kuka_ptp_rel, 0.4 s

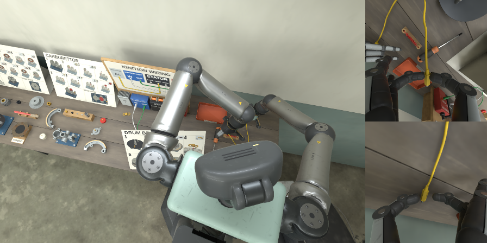R joints 79 16 -116 65 -50 3 13, 612 -95 12, 8 14 -99, -64 76 5, 23, tips 0 -22 129, 23 102 130, 0 19 131, -23 98 133. L joints 100 6 -114 113 -72 -4 160, 422 23 165, 12 10 -99, -83 56 -4, 7, tips 0 15 128, 23 -78 145, 0 -10 130, -23 -78 145. Torso joints 847. Base. Camera -12 109 1208, 36 13 -93, 35 -94 0

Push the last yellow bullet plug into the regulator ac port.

R: PTP_REL {A1 -2.19, A2 0.10, A3 2.51, A4 -0.47, A5 -1.17, A6 -3.61, A7 8.64}
R: GRIP(22.9)
L: PTP_REL {A1 -0.01, A2 0.03, A3 -0.01, A4 -0.02, A5 0.02, A6 0.00, A7 -0.05}
L: GRIP(0.0)
